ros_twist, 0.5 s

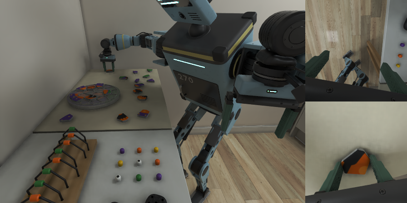R 178 -776 16, -1 0 -100, 70 -72 -1, 57. L 392 363 201, 0 0 -100, 61 -79 0, 110. Base. Camera 773 445 439, -58 -66 -48, -76 65 1

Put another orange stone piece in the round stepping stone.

right_twist: {linear: {x: 0.019, y: 0.024, z: 0.072}, angular: {x: 0.00, y: 0.00, z: -0.05}}
right_gripper: {position: 0.047}
left_twist: {linear: {x: 0.000, y: 0.000, z: 0.000}, angular: {x: 0.00, y: 0.00, z: 0.00}}
left_gripper: {position: 0.110}
cmd_vel: {linear: {x: 0.000, y: 0.000}, angular: {z: 0.000}}
